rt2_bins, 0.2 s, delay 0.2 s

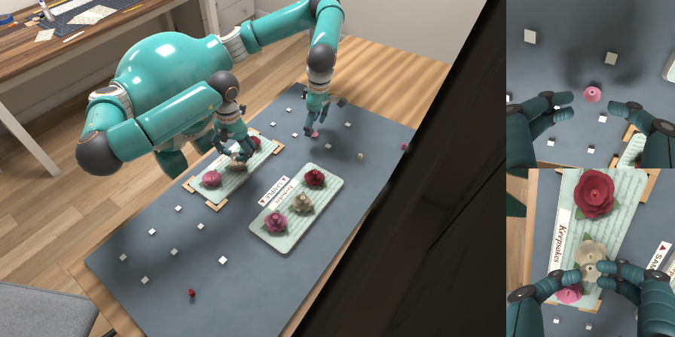R 438 -47 70, 0 -1 -100, 88 48 -1, 18, tips 0 -20 130, 12 15 131, -12 15 131. L 499 219 49, 0 1 -100, 35 -94 -1, 42, tips 0 30 129, 12 -29 131, -12 -29 131. Base. Camera 947 -353 715, -52 37 -77, 65 76 -7

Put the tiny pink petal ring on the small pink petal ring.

0 127 130 126 128 128 128 249 128 128 128 128 128 128 128 128 128 128 128 115 128 128 128 192 128 127 128 128 129 128 128 129 128 128 128 128
